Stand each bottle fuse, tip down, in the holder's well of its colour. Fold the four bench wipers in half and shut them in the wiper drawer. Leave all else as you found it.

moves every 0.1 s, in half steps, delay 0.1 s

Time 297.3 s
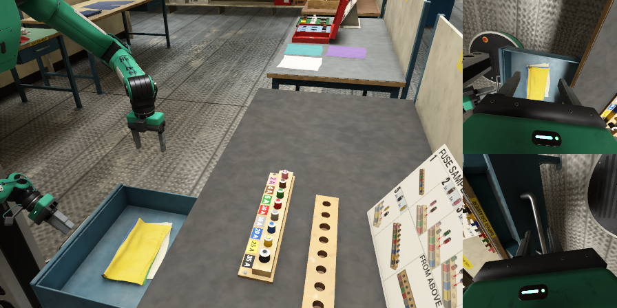C533 R361708461571568480435573518032e298626394 L427655502500600500596500473081e384598584

R522522491
R518516496e521504504
R511510497e517504502
R504504497
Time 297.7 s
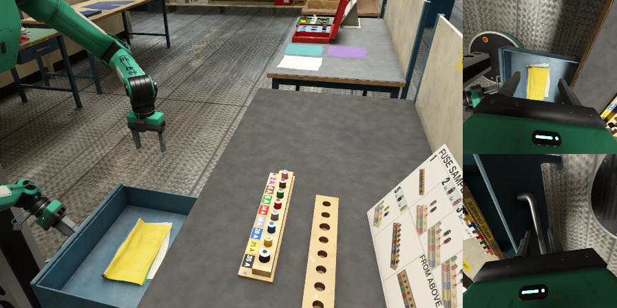C533 R366712460571568480435573518032e302627395 L427655502500600500596500473081e384598584

hold
hold
R499498497500500500468
hold
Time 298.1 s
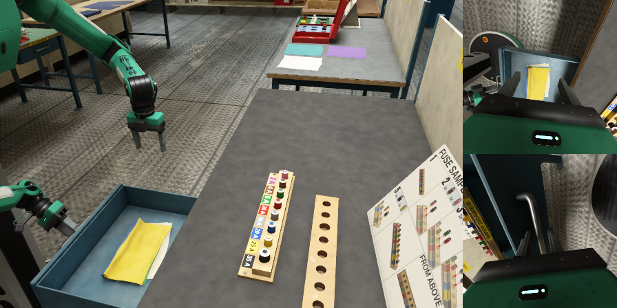C533 R366713459571568480434573518029e302627395 L427655502500600500596500473081e384598584

R498500499
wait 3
R501500498
R504500497
R509500496
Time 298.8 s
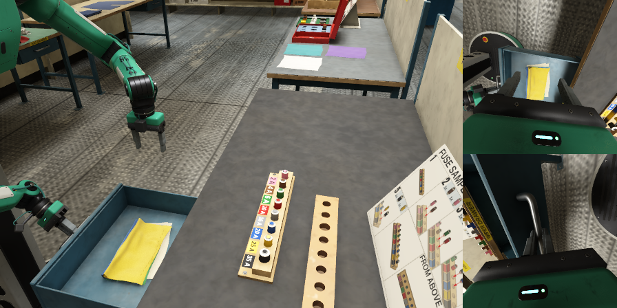C533 R366713459571568480434573518012e303627395 L427655502500600500596500473081e384598584

R517500493
R527500491 L499498497
R538500488
R548500484
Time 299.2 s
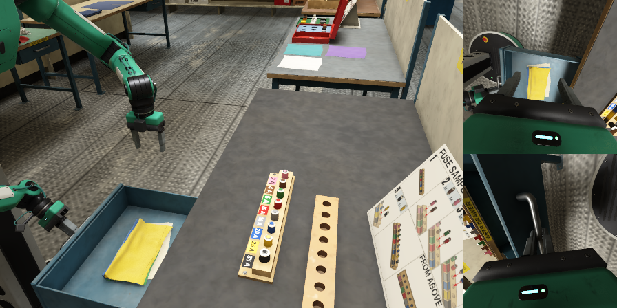C533 R368713459570569480434573518012e304627394 L427654502500600500596499473081e384598584

R554500483
R557500482
R562498480
R565498479
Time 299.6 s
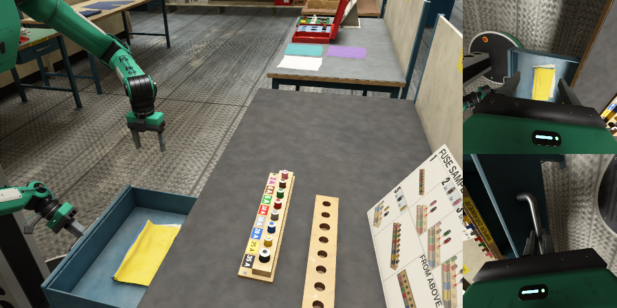C533 R377713456570569480434573518012e308627394 L427654502500600500596499473081e384598584

R565498479
R565498479
R565498479
R565498479
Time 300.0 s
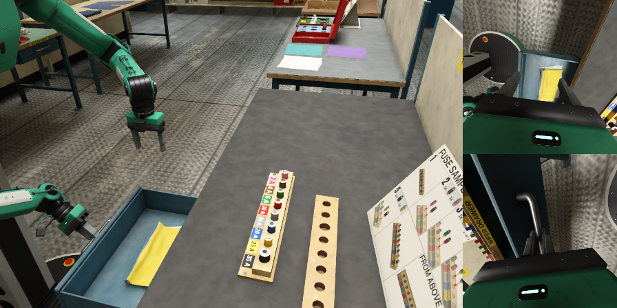C533 R388713453570569480433572518012e313627393 L427654502500600500596500473081e384598584

R565498479
R565498479
R565498479
R565498479
